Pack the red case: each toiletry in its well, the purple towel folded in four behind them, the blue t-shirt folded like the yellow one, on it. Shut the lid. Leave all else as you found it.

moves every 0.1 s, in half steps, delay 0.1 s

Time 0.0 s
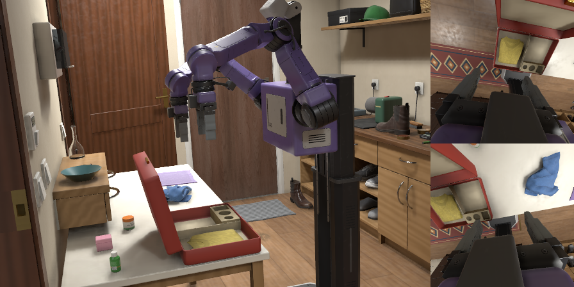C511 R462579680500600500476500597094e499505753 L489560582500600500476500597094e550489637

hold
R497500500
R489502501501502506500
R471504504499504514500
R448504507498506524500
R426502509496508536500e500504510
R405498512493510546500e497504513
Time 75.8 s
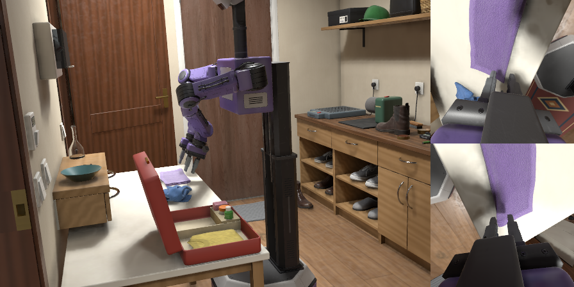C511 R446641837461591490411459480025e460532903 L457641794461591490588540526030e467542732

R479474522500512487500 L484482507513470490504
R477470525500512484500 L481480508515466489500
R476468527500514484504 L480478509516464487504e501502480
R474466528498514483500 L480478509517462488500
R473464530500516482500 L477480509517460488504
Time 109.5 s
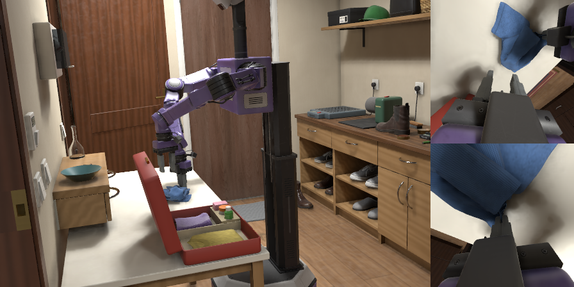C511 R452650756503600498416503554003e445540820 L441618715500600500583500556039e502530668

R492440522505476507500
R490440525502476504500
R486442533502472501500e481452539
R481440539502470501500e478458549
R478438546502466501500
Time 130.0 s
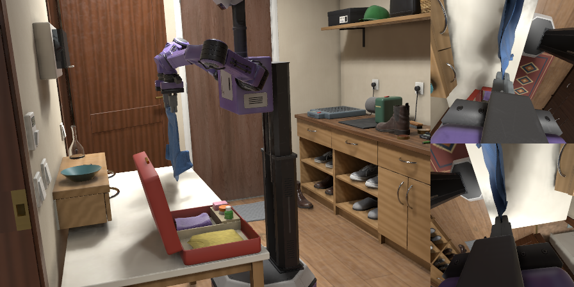C511 R438561794500600500403500476003e452491876 L450561747500600500597500524004e498501678

hold
hold
hold
hold
hold
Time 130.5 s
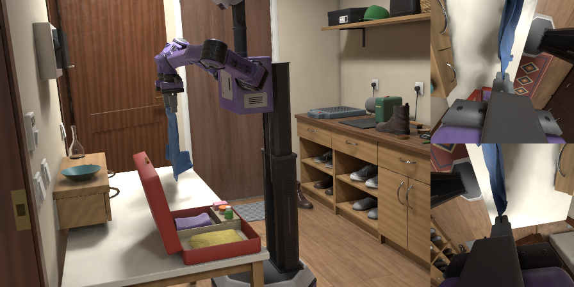C511 R438561794500600500403500476003e452491876 L450561747500600500597500524004e498501678

hold
B502500500
B512500500
B527500500
B539500500
B540500500
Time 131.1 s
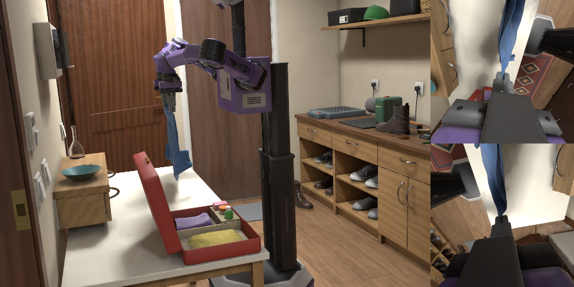C511 R433560793499600500403499476003e443491873 L445560745499600500597501524004e489501675

R490504497 L490504497 B531500500
B515500500
hold
hold
hold
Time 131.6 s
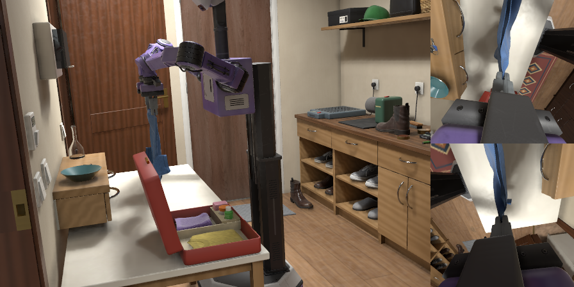C511 R419562790500600500403500476003e435491872 L431561742500600500597500524004e481500673

hold
hold
hold
hold
hold
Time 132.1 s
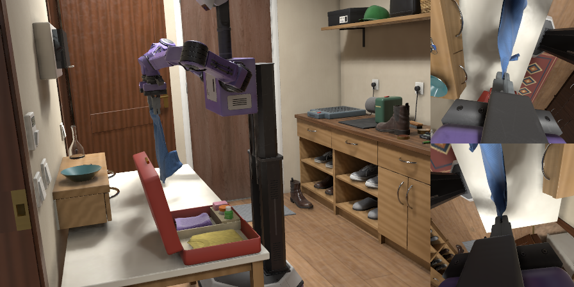C511 R420562790500600500403500476003e435491871 L432561742500600500597500524004e481501673

hold
hold
hold
hold
hold
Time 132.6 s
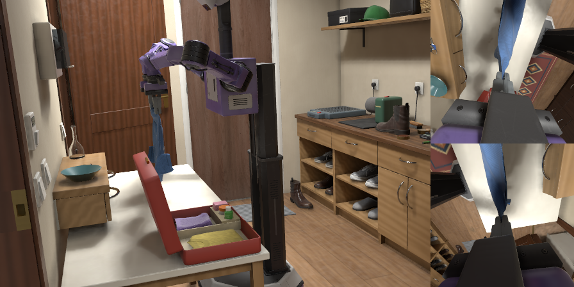C511 R421561790500600500403500476003e435491871 L433561742500600500597500524004e481501673

hold
hold
hold
hold
hold
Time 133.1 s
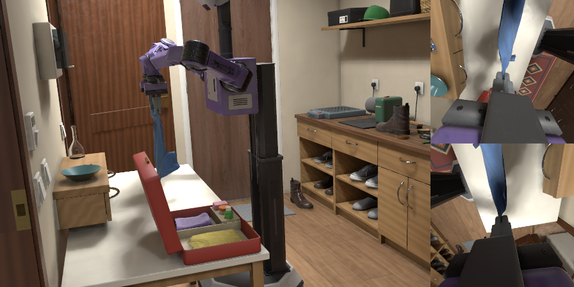C511 R421561790500600500403500476003e435491871 L433561742500600500597500524004e481501673

hold
hold
hold
hold
hold
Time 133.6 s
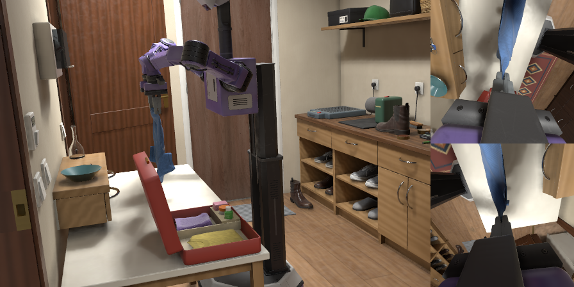C511 R421561790500600500403500476003e435491871 L433561742500600500597500524004e481501673

hold
hold
hold
hold
hold
